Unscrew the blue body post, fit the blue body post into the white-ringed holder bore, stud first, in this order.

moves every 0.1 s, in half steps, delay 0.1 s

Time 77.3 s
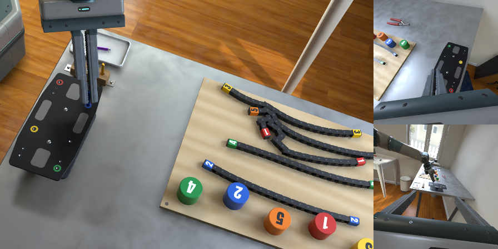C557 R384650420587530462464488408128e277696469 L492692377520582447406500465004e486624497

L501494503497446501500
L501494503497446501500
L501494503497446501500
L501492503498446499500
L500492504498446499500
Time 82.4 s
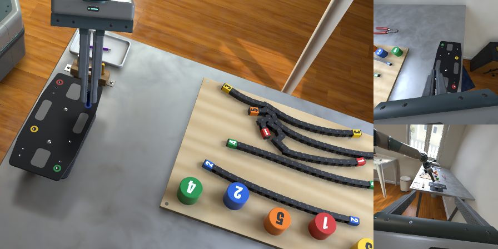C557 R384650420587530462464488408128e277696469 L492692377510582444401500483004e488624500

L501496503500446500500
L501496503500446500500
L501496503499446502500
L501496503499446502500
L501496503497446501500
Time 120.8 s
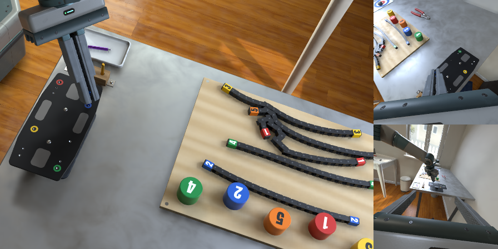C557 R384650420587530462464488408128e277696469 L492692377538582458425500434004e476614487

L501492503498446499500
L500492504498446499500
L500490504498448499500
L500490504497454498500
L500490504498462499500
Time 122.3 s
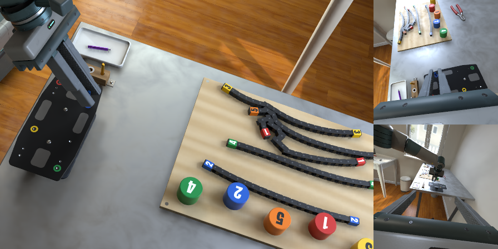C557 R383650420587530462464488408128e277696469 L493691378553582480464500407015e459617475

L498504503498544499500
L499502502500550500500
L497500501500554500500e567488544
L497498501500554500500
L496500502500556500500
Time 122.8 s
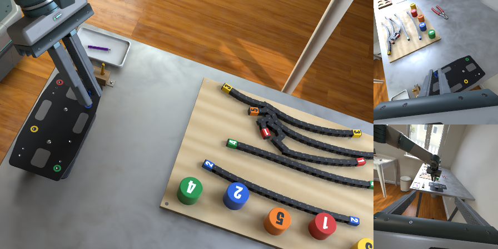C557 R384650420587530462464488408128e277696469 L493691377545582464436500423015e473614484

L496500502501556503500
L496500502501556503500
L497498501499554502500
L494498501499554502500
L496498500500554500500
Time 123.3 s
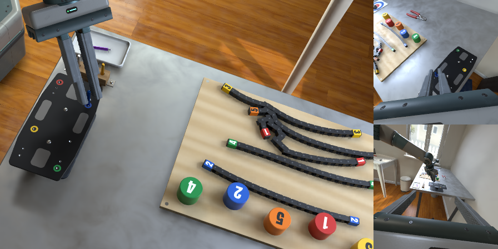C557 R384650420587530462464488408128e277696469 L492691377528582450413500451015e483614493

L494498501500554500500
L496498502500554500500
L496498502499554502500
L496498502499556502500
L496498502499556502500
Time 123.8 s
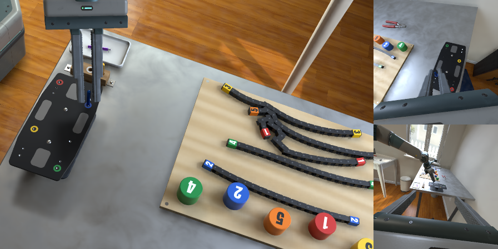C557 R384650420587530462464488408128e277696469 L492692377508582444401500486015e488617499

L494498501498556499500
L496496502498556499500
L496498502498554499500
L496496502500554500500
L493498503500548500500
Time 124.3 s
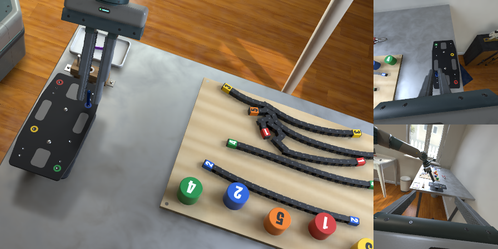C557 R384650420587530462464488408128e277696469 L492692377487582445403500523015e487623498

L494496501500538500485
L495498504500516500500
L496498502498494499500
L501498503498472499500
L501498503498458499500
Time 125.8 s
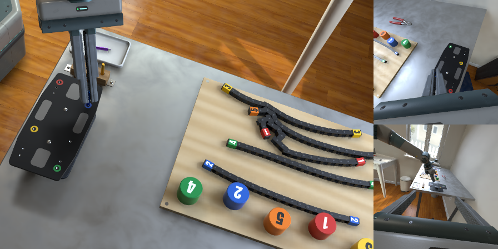C557 R384650420587530462464488408128e277696469 L492692377522582448408501462004e485613495

L502496504497446501500
L502494504497446501500
L502494504500446500500
L501494503500444500500
L501494503498444499500
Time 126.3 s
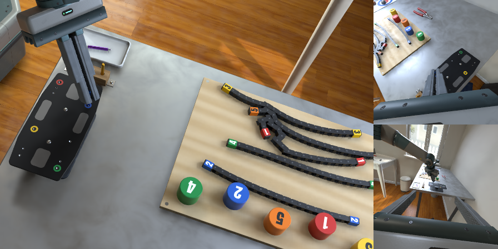C557 R384650420587530462464488408128e277696469 L492692377539582459428500431004e476613487

L500492504498446499500
L500492504498446499500
L500492504498448499500
L500490504498454499500
L500490504497462498500
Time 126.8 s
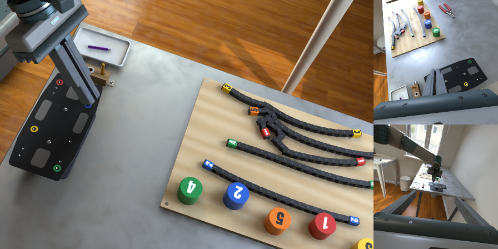C557 R384650420587530462464488408128e277696469 L493692378551582477457501410004e462616477

L500490504498476499500
hold
L499490502498496499500
hold
hold
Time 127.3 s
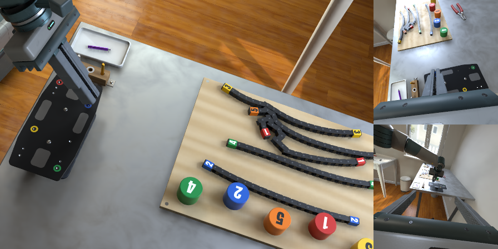C557 R384650420587530462464488408128e277696469 L493692378553583482467501405004e456617474

hold
L499490502498510499511
L499490502498520499500
L496494502498534499500
L498504503500544500500e566480539
L499504502500550500500
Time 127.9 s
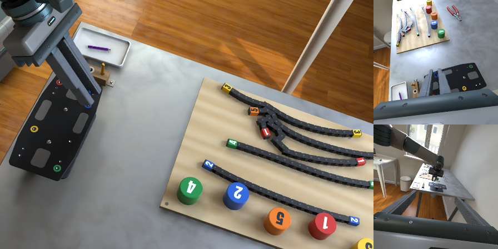C557 R383650420587530462464488408128e277696469 L493691378552582476457500410015e464615478

L497502501500554500500
L496500502499554502500
L496498502499556502500
L496498502499554502500
L496498502500556500500
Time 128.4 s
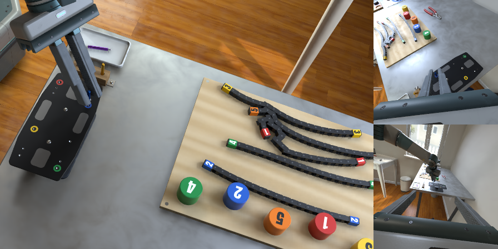C557 R384650420587530462464488408128e277696469 L492691377540582459428500431015e477611488

L496498500500554500500
L494498501500554500500
L496500502500554500500
L496500502499556502500
L497498501499556502500
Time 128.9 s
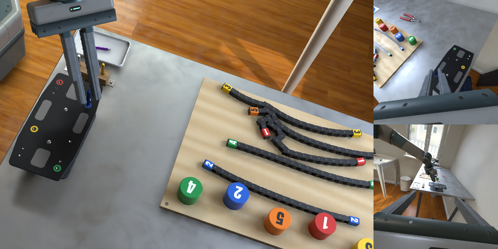C557 R384650420587530462464488408128e277696469 L492692377523582447408501461015e486613495

L497496501499554502500
L494496501500554500500
L496498502500554500500
L494498501500556500500
L496498502500556500500
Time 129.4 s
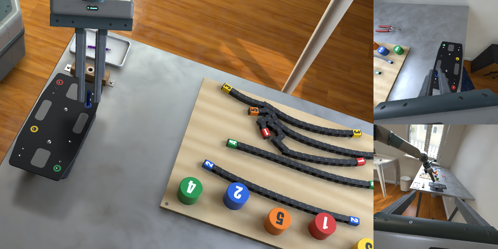C557 R384650420587530462464488408128e277696469 L491692377499582443400500501015e489618499

L496498502500556500500
L495498504498554499500
L493498503497548501500
L495498504498538499485
L496496502500516500500
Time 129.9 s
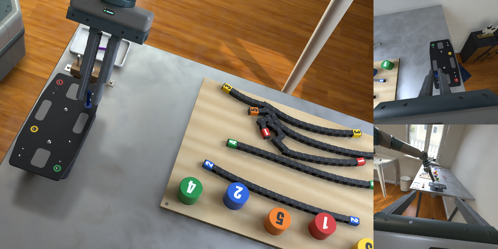C557 R384650420587530462464488408128e277696469 L491692377481582446405500532015e485624496

L496498502500494500500
L499498502500472500500
L502498501498458499500
L502498501498450499500
L502498501500448500500
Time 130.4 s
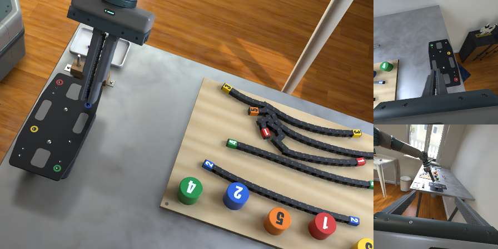C557 R384650420587530462464488408128e277696469 L491692377487582444403500523004e488621498

L502498501499448502500
L502498501500446500500
L501496503499446502500
L501496503500446500500
L501496503499446502500
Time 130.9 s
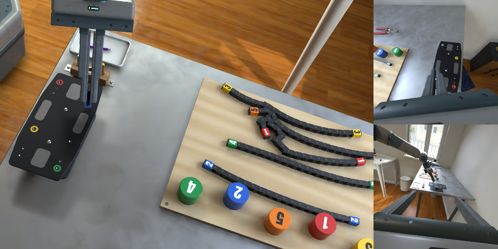C557 R384650420587530462464488408128e277696469 L492692377510582444401500483004e488614498

L501496503500446500500
L502496504499446502500e465486462
L501496503499446502500
L502496504499446502500
L502496504498446499500
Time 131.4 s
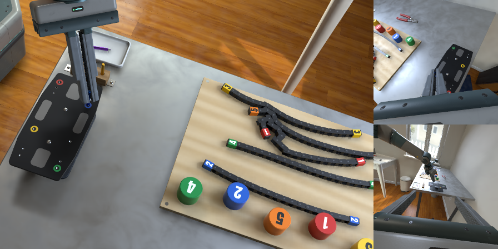C557 R384650420587530462464488408128e277696469 L492692377527582450412500452004e482611492

L501494503498446499500
L501494503498446499500
L501494503500444500500
L501494503498446499500
L500492504498446499500
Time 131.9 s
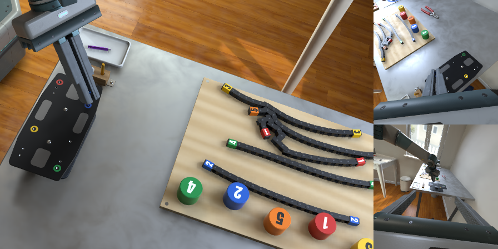C557 R384650420587530462464488408128e277696469 L492692377544582464436501423004e471612483

L500492504498448499500
L500492504497454501500
L500490504498462499500
L500490504497476498500
hold
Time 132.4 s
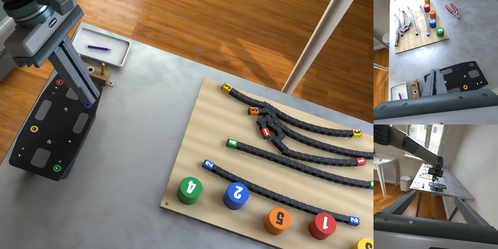C557 R384650419587530462464488408128e277696469 L493692378553582481465501406004e457616475

hold
L499490502498498499500
hold
hold
hold
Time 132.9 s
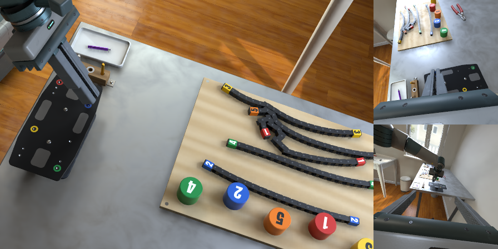C557 R384650420587530462464488408128e277696469 L493692378554582482468500405004e456616474

L499490502498510499510
L499492502498520499500
L498496503500534500500
L498504503500544500500
L497502501500552500500
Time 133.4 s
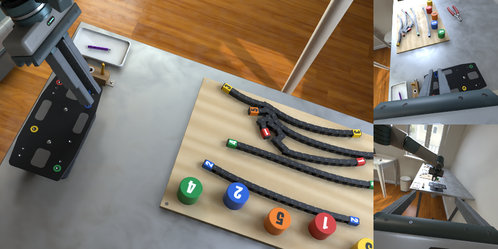C557 R383650420587530462464488408128e277696469 L493691378551582474455500411014e463614478

L497500501499554502500
L497498501499556502500e563486542
L496498502501554503500
L496500502502554501500
L494500501500554500500
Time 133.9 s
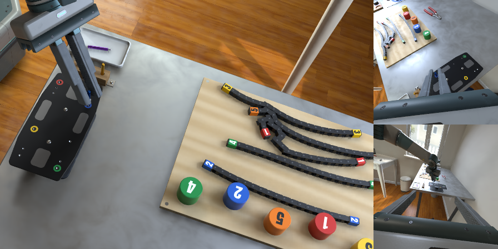C557 R384650420587530462464488408128e277696469 L492691377538582458426500433014e477610487

L496498500500556500500
L497498501499556502500
L497498501499556502500
L496498502499554502500
L496498502500554500500
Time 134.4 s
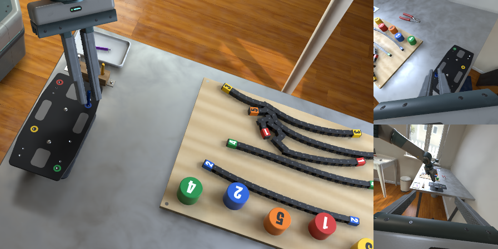C557 R384650420587530462464488408128e277696470 L492691377522582447408500462014e485612495

L496498502500554500500
L494496501500556500500
L496498502499556502500
L496498502499556502500
L496498502497554501500
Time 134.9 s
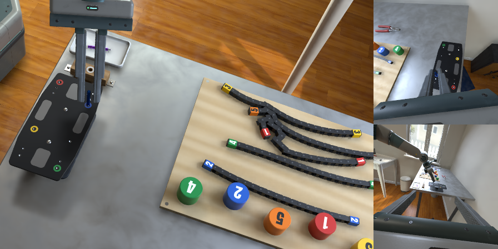C557 R384650420587530462464488408128e277696470 L492692377501582443400500498014e489617499

L494498501498554499500
L493498503498554499500
L493498503500548500500
L495498504500538500485
L496498502500516500500
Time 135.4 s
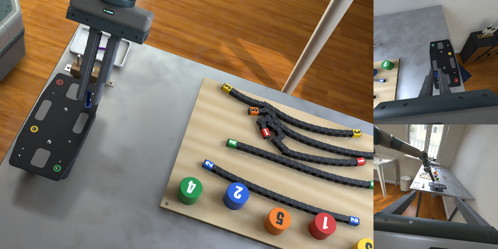C557 R384650420587530462464488408128e277696470 L491692377481582446405500532014e484623495

L496498502498496499500
L501498503498474499500
L501498503498458499500
L502498504500450500500
L502498504500446500500
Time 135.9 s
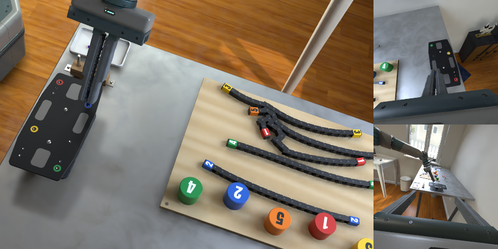C557 R384650420587530462464488408128e277696470 L491692377487582444403500523004e488621498

L502498504500446500500
L501498503500446500500
L501498503499446502500
L501496503501446503500e478466475
L501496503499446502500
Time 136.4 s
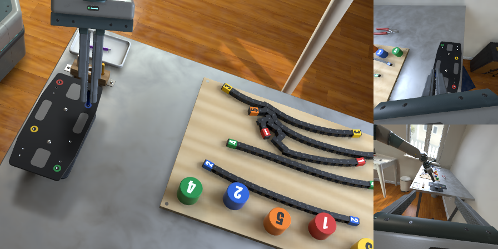C557 R384650420587530462464488408128e277696469 L492692377508582443401501487004e488613498

L502496504500446500500
L502496504500446500500
L502496504499446502500
L502496504499446502500
L502496504499446502500
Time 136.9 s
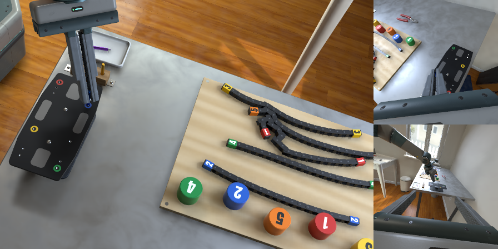C557 R384650420587530462464488408128e277696469 L492692377528582450412500452004e482609491

L501494503500446500500
L500494504500444500500
L500494504498446499500
L500492504498446499500
L500492504498446499500
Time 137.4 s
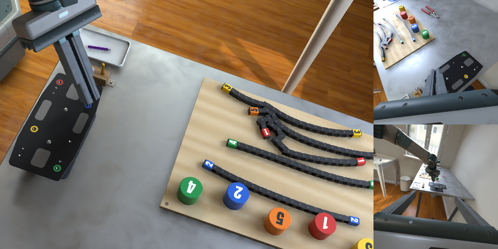C557 R384650420587530462464488408128e277696469 L493692377544582464436500423004e471611482

L500492504498446499500
L500492504498454499500
L500490504498462499500
L500490504498476499500
hold
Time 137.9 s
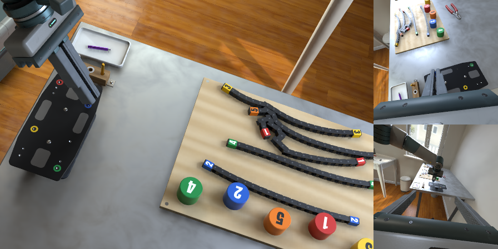C557 R384650420587530462464488408128e277696469 L493692378553582480464501407004e457615474

hold
hold
hold
L499490502498510499510
L497492501498520499500
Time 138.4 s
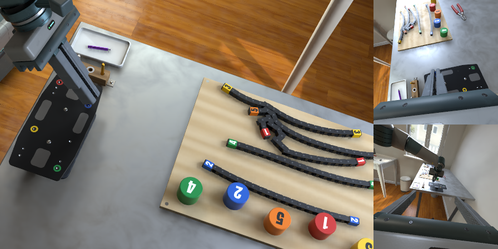C557 R384650420587530462464488408128e277696469 L493691378554582481466500406014e456615474

L497492501498534499500
L496502502500544500500
L499502502500550500500
L498502503500554500500
L496500502500554500500
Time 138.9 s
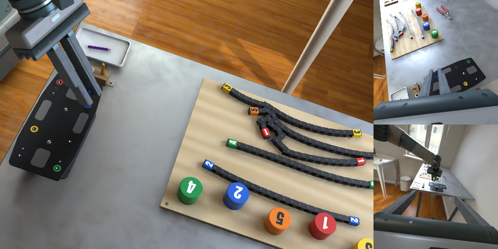C557 R384650420587530462464488408128e277696469 L493691377547582467442501418014e469611481

L496498502499556502500
L496498500499554502500e552494542
L497498501499554502500
L496500502500554500500
L496500502500556500500
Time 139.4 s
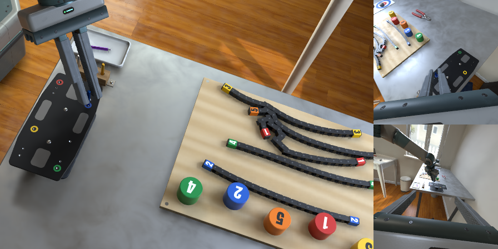C557 R384650420587530462464488408128e277696469 L492691377532582452417500445014e480609490

L496500502500556500500
L494498501499556502500
L497498501499554502500
L497496501499554502500
L496498502500554500500
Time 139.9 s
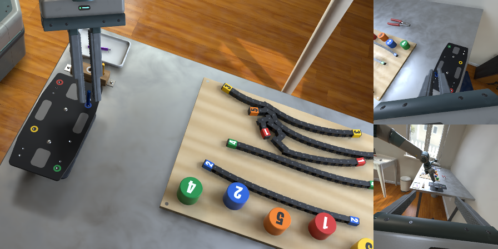C557 R384650420587530462464488408128e277696469 L492692377510582444402500483014e487612497

L496498502500554500500
L494496501500556500500
L494498501500556500500
L493498503500556500500
L493498503498554499500
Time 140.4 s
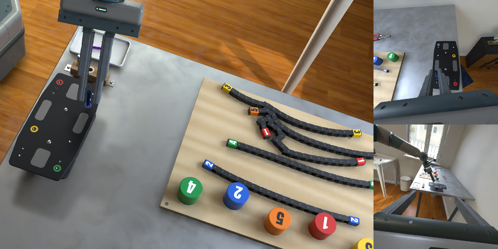C557 R384650420587530462464488408128e277696469 L491692377491582444401500516014e488619498

L493498503498548499500
L496498502498538499485
L497498505500516500500
L499498502500494500500
L501498503500472500500
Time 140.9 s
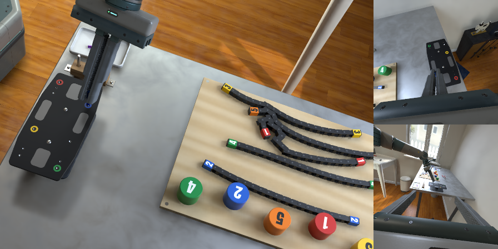C557 R384650420587530462464488408128e277696469 L491692377480582447406500534004e484623495

L501498503498458499500
L501498503498450499500
L503498502500448500500
L503498502499448502500
L502498501500446500500
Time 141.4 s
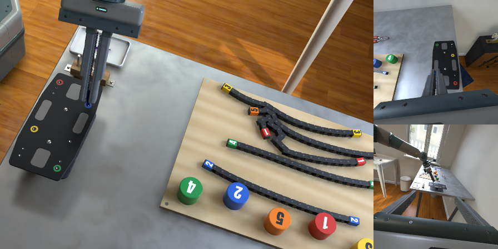C557 R384650420587530462464488408128e277696469 L491692377499582443400500502004e488617499

L501498503500446500500
Re501500498 L501498503500446500500e478464475
L501496503499446502500
L502496504499446502500
L502496504499446502500
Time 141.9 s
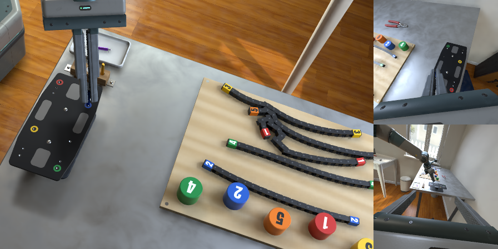C557 R384650420587530462464488408128e277696469 L492692377520582446406500465004e485610495

L502496504500446500500
L502496504500446500500
L502496504500444500500
L502494504497444501500
L501494503497446501500
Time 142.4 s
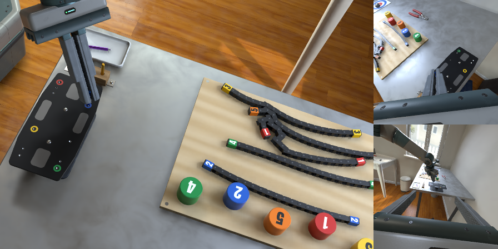C557 R384650420587530462464488408128e277696469 L492692377538582458426500433004e477608487

L500494504498446499500
L500494504498446499500
L500492504498446499500
L500492504498448499500
L500492504498454499500
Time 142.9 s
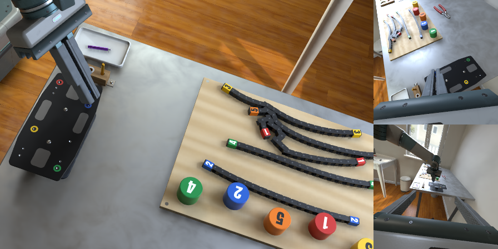C557 R384650420587530462464488408128e277696469 L493692378550582473451500413004e464611478

L500490504498462499500
L500490504498476499500
hold
hold
L498490503498498499500
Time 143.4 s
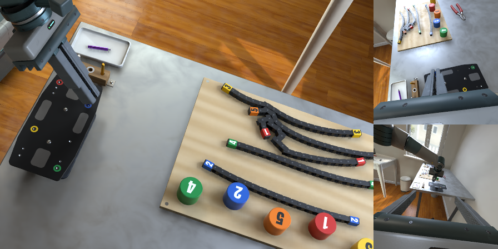C557 R384650419587530462464488408128e277696469 L493692378554582482467501406004e456615474

hold
hold
L499492502498510499510
L499492502498520499500
L498500503500534500500
